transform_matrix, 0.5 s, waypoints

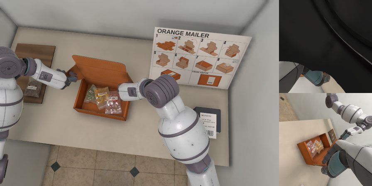R 813 -126 1094, 53 -3 -85, -19 97 -16, 10, tips 21 41 154, 30 69 155, 6 74 155. L 833 170 1092, 53 -5 -84, 35 92 16, 11, tips 22 -38 153, 30 -68 155, 6 -72 155. Base. Camera 533 -183 1895, 31 4 -95, 12 -99 0
right matrix: -0.828 -0.187 0.529 0.813 -0.241 0.970 -0.034 -0.126 -0.507 -0.155 -0.848 1.094; gripper: 0.010; thumb: 0.021 0.041 0.154; index: 0.030 0.069 0.155; middle: 0.006 0.074 0.155
left matrix: -0.771 0.349 0.532 0.833 0.381 0.923 -0.054 0.170 -0.510 0.161 -0.845 1.092; gripper: 0.011; thumb: 0.022 -0.038 0.153; index: 0.030 -0.068 0.155; middle: 0.006 -0.072 0.155
base: 0.000 0.000 0.000

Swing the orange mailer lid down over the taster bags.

right matrix: -0.841 -0.124 0.527 0.811 -0.167 0.985 -0.034 -0.119 -0.515 -0.117 -0.849 1.093; gripper: 0.000; thumb: 0.023 0.056 0.149; index: 0.029 0.060 0.151; middle: 0.006 0.067 0.152
left matrix: -0.798 0.288 0.529 0.830 0.308 0.950 -0.052 0.165 -0.518 0.122 -0.847 1.092; gripper: 0.000; thumb: 0.023 -0.051 0.150; index: 0.029 -0.060 0.151; middle: 0.006 -0.066 0.152
